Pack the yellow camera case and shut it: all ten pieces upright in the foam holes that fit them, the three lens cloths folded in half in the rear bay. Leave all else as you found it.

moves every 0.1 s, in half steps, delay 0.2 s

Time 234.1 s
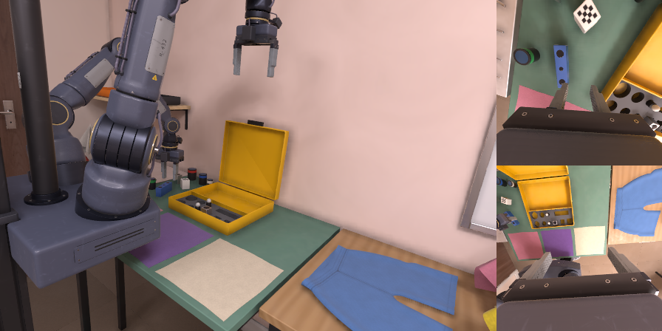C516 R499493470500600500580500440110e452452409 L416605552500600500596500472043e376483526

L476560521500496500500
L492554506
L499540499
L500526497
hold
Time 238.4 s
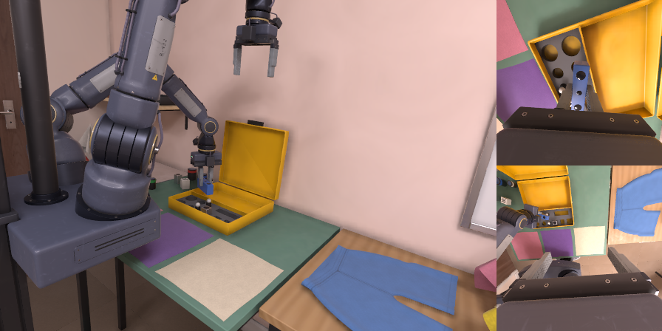C516 R499493469500600500580500440110e452452409 L465598518500600500582500557026e413486495

L573502443500466497500
L560518453499472499500
L545538463500480500500
L521550481500490500500
L507552493
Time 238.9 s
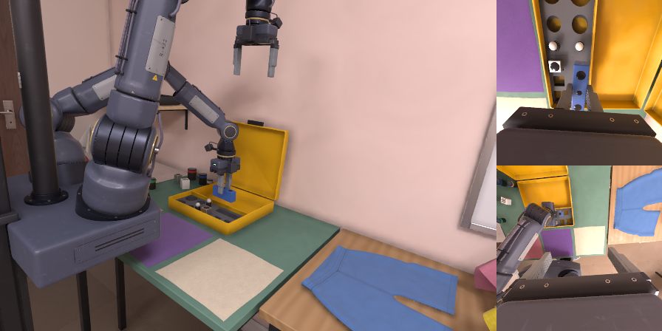C516 R499493469500600500580500440110e452452409 L483601504499600500563501577026e424496486

L499542501
L497524500
L499508499501500499500
hold
hold
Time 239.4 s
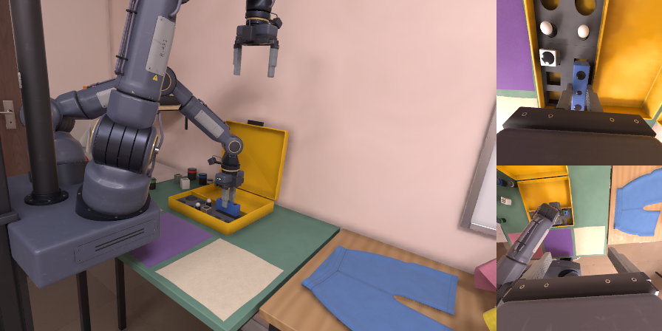C516 R499494470500600500580500440110e452452409 L485611503500600500561500579026e427502485

hold
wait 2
L496498501
hold
hold
L497496500
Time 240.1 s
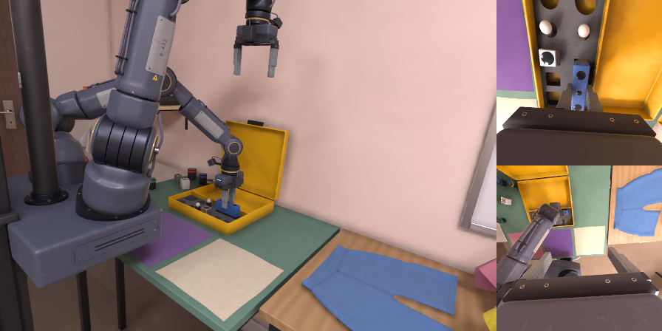C516 R499494469500600500580500440110e452452409 L485611503500600500561500579026e427502485

hold
hold
L497500500
L497502500
L497506500
L499508499
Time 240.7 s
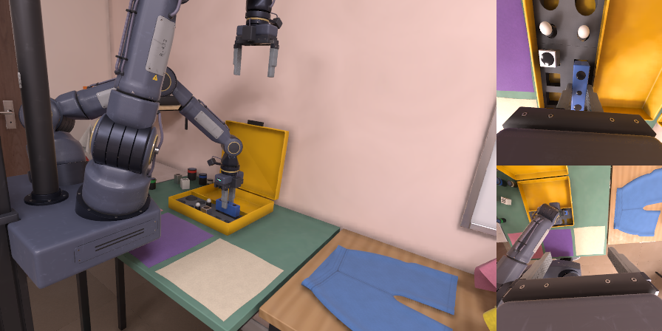C516 R499494469500600500580500440110e452452409 L485612503500600500561500579026e427502485

L499510499
L497510500
L497512500
L497512500
L497512500
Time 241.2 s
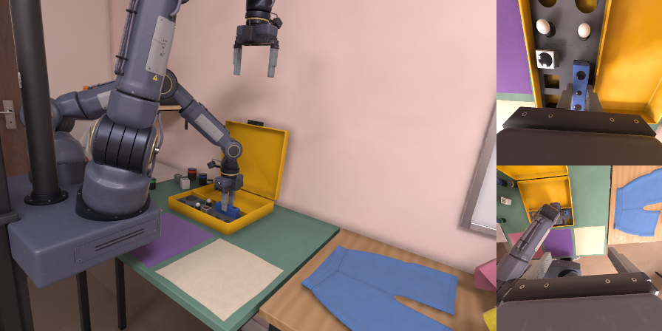C516 R499494469500600500580500440110e452452409 L485615503500600500561500579026e428504486

L497510500
L497506500
L500502500
L500500500
hold
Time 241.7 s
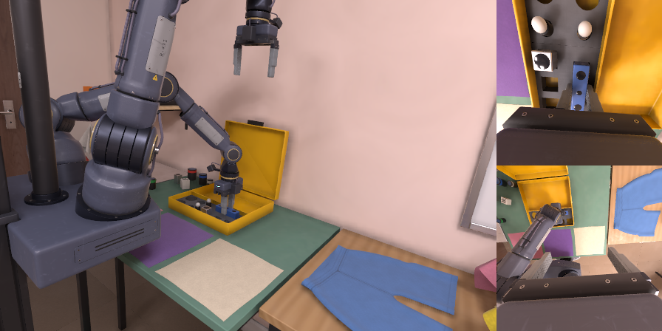C516 R499494469500600500580500440110e452452409 L485617503500600500561500579026e429506486

hold
hold
L496498499500500500510
L497498500500500500505
L497498500
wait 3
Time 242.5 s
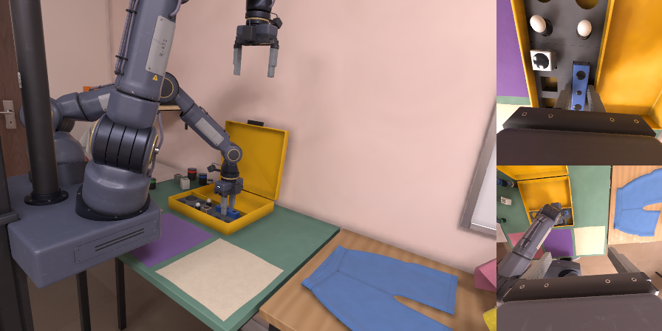C516 R499494469500600500580500440110e452452409 L485618503500600500561500579031e429507486

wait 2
L497490500
L497480500
L499464499
L499454499
L497460500
L497472500
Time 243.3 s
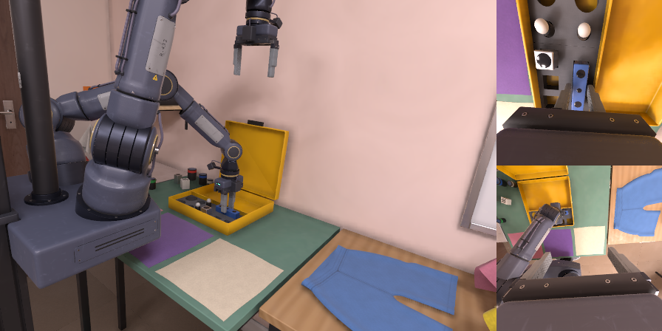C516 R499494469500600500580500440110e452452409 L485613503500600500561500579031e427502485

L497486500
hold
hold
hold
L494496503500502500522
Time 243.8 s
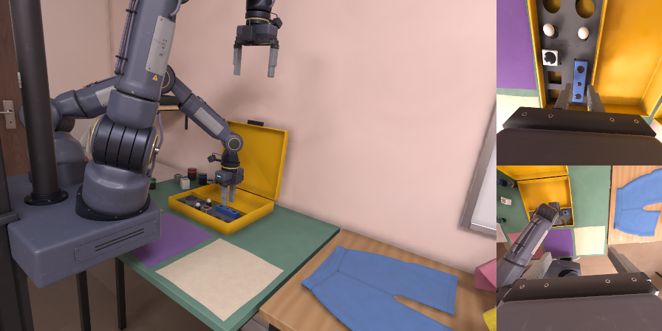C516 R499494469500600500580500440110e452452409 L485608503500600500561500579031e426500485

L490492507500506500500
L483486517500512500500
L476480527499518499500
L468478539499526499500
L464478546500530500500
L464484546500534500500
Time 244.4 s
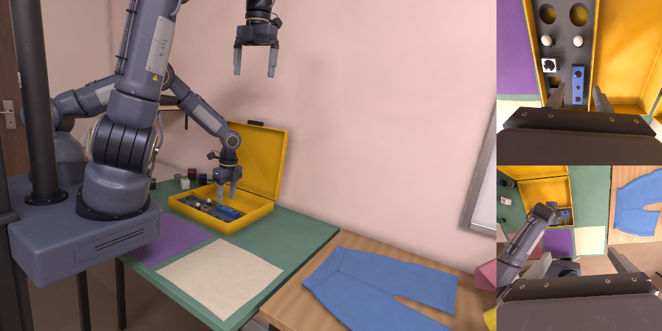C516 R499494469500600500580500440110e452452409 L482605507500600500568500573053e423496489

L465490544500534500500
L467496543500534500500
L467498543500536500500
L467500543500534500500
L464500546500534500500
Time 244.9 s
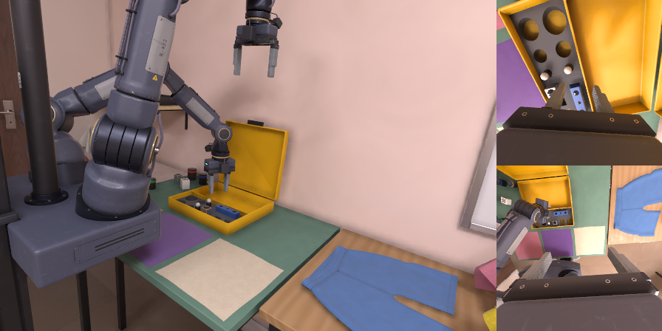C516 R499494469500600500580500440110e452452409 L473602518500600500587500549053e416492499

L465498544500534500500
L465498544500534500500
L467500543500534500500e471504541
L467500546500536500500e469506543
L467498546500534500500
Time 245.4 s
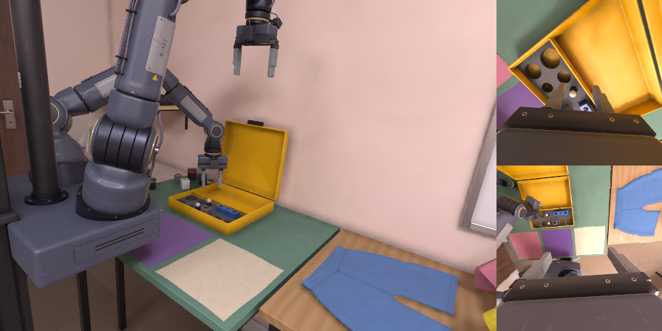C516 R499494469500600500580500440110e452452409 L464603530500600500598500520053e409492509

L465498544500534500500
L465500544500534500500
L467500543500534500500
L467500546500534500500
L468500544500534500500
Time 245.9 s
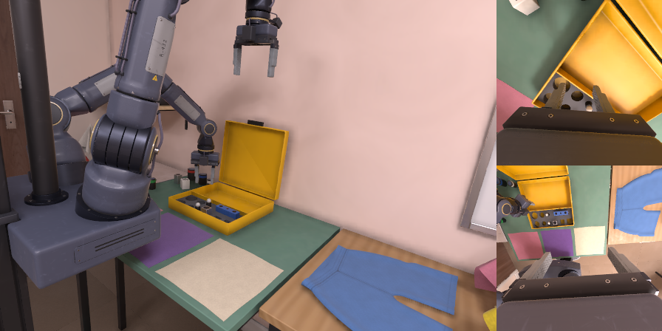C516 R499493470500600500580500440110e452452409 L456603542500600500599500489053e401493517

L467500546500536500500
L465498544500536500500
L465498544500534500500
L465500544501534499500
L467500543501534499500
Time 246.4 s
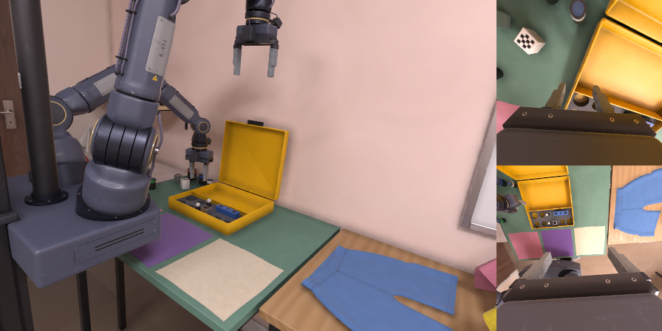C516 R499493470500600500580500440110e452452409 L448603553500600499591500459053e394495525

L467500546500534500500
L468498544501534501500
L465500544501536501500
L467500543500534500500
L467500543500534500500
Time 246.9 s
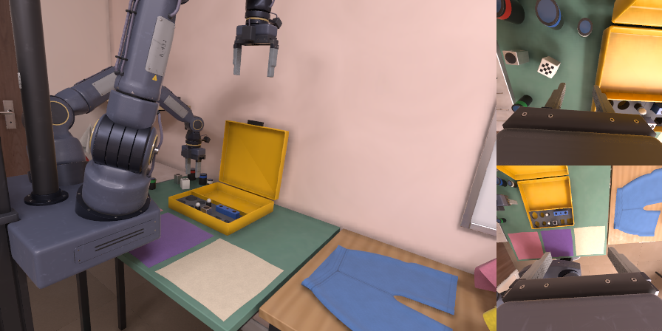C516 R499493470500600500580500440110e452452409 L439603565500600500574500433053e386497531

L468502541500534500500
L471506539500534500500
L475522534500528500500
L479538527500520500500
L487550516500510500500
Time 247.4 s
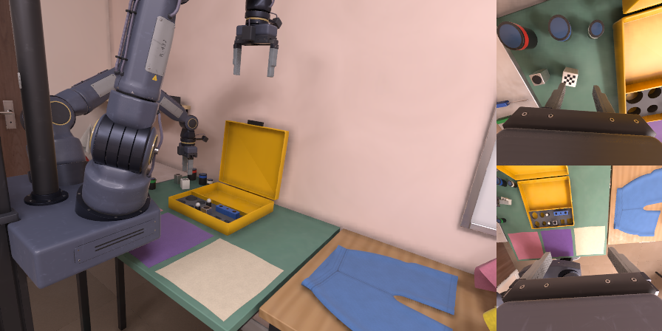C516 R499493470500600500580500440110e452452409 L431605576500600500550500414053e380502536

L494552506
L499542499
L500526497501500499500
L500510497
hold
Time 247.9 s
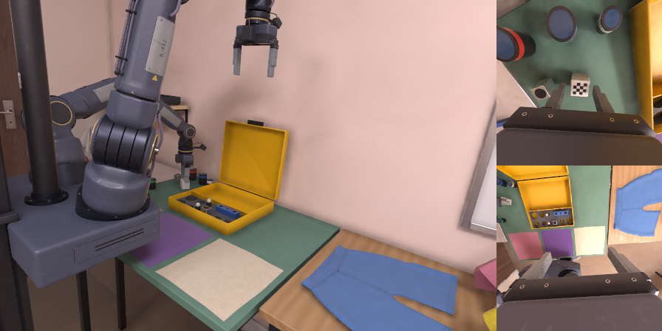C516 R499493470500600500580500440110e452452409 L429616579500600499544500410053e381510539

hold
L499498499
hold
hold
L500498497
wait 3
L499498499500500500496
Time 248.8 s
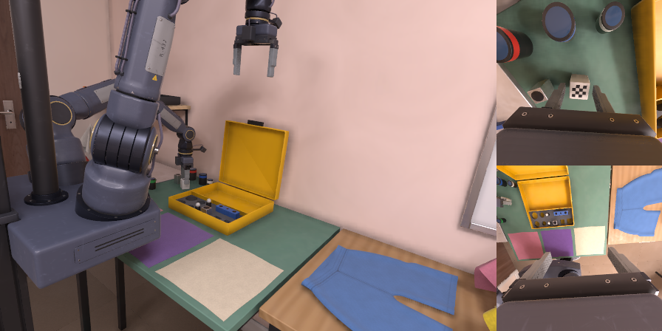C516 R499493470500600500580500440110e452452409 L429617578500600500544500410053e381511539

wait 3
L501498499500500500496
hold
L500498497500500500496
hold
L499500499500500500496
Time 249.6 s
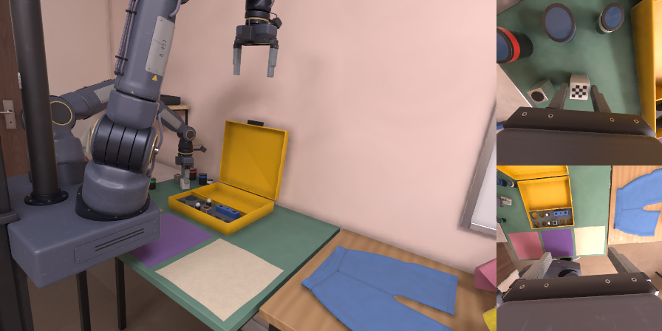C516 R499493470500600500580500440110e452452409 L429617578500600499544500410041e381511539

hold
L499500499500500500496
hold
L499498499500500500496
hold
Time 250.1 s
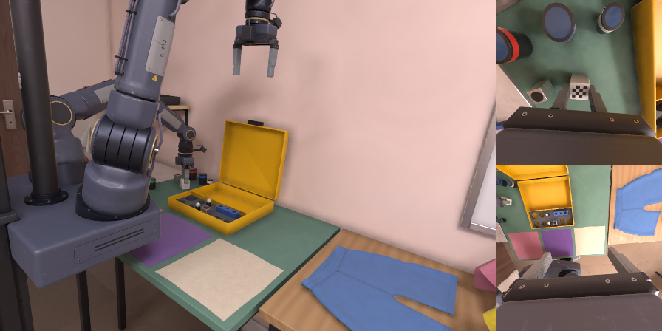C516 R499493470500600500580500440110e452452409 L429617578500600499544500410035e381511539

L499498499501500499505
hold
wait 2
L499490499
L499480499
L500460497
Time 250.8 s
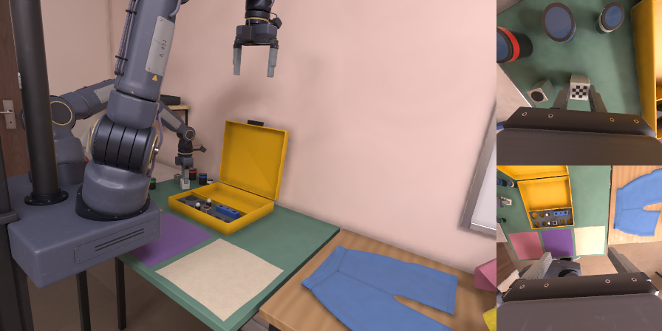C516 R499493470500600500580500440110e452452409 L429617578500600500544500410035e381510539

L500446497
L504428493e487462490
L510420482e489456486
L524434456499494501500
L536460432499490501500
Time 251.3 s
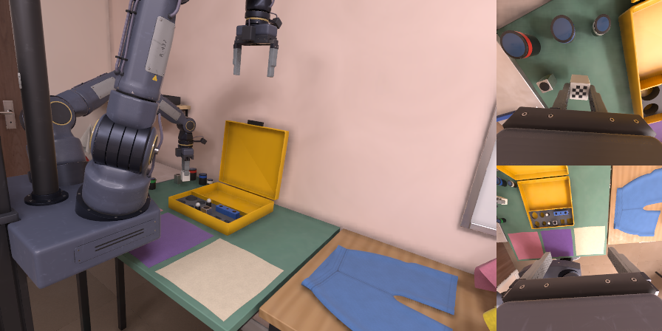C516 R499493470500600500580500440110e452452409 L430603577500600500544500410035e378501536

L546484416500488500500
L547494415500488500500
L547498415500488500500
L547498415500488500500
L549498413500488500500
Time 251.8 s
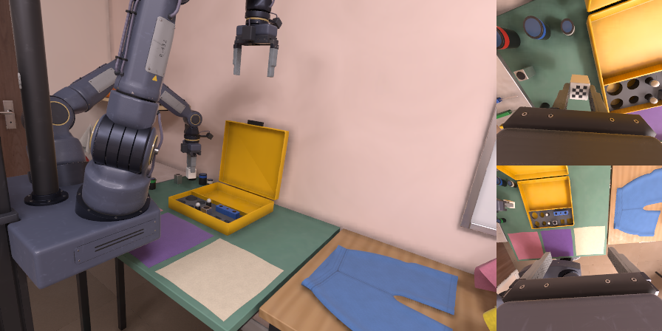C516 R499493470500600500580500440110e452452409 L441598558500600500553500415035e385492528

L547498415500490500500
L549500413500490500500
L547498415500488500500
L549498413499488499500
L546498416499488499500
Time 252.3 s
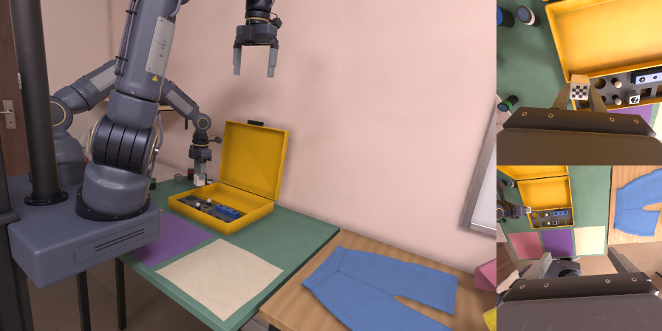C516 R499493470500600500580500440110e452452409 L455598536500600500562500421035e397489519

L547500415500488500500
L549498413500488500500e543504459
L547498412500490500500e542506460
L547498415500490500500
L549498413499488499500
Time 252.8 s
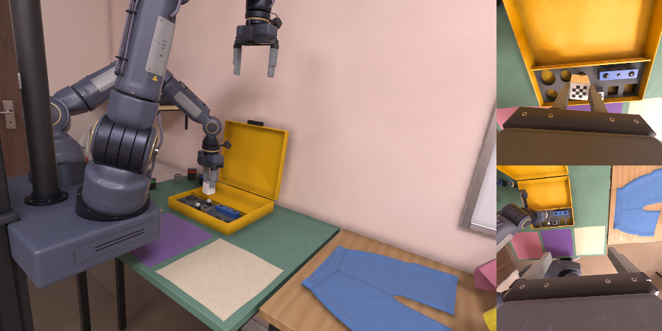C516 R499493470500600500580500440110e452452409 L467598515499600500569500428035e407489508

L547498415499488499500
R497498500 L546498416500488500500
L546500413500488500500
L543512422500490500500
L537526433499492499500
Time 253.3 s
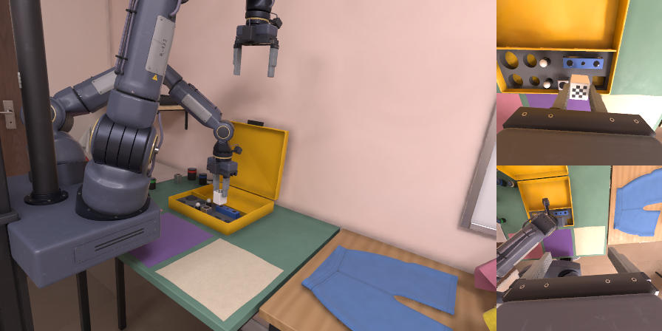C516 R499493470500600500580500440110e452452409 L481598492499600500577500436035e418492494

L521542459499494499500
L507548482
L499542496
L497526500
hold
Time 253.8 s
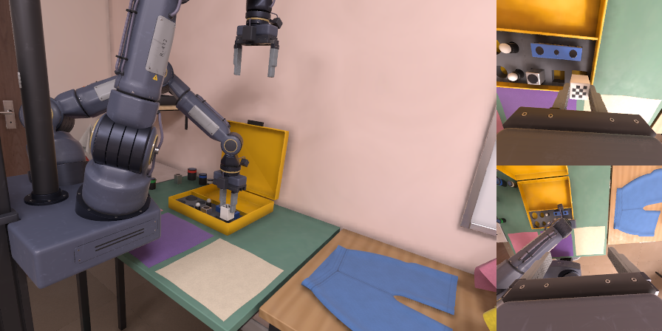C516 R499494470500600500580500440110e452452409 L486608483499600499580500439035e425500488

hold
L497498500
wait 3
L497500500
L499502501
L497506503
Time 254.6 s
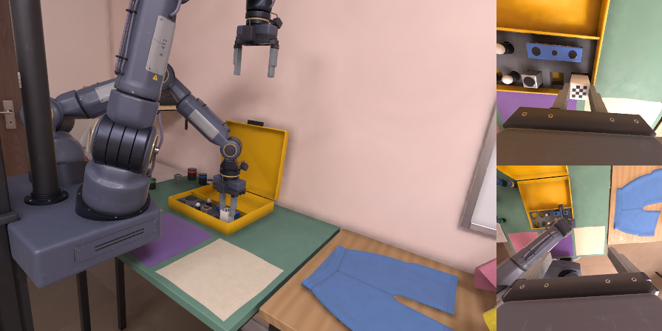C516 R499494470500600500580500440110e452452409 L486609483500600499580500439035e426501488

L497508503
L497510500
L497510500
L497512500
L497512500
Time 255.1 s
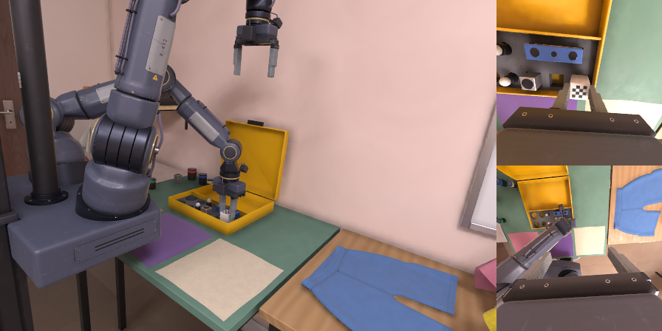C516 R499494470500600500580500440110e452452409 L486612483500600499579500439035e426503489

L499508499
L499504499
hold
hold
hold
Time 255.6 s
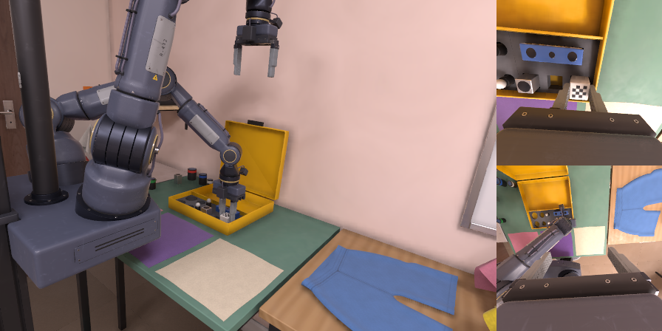C516 R499494470500600500580500440110e452452409 L486614483500600499580500439035e427504489

L497498500501500501510
L497498500501500501504
hold
hold
hold
hold
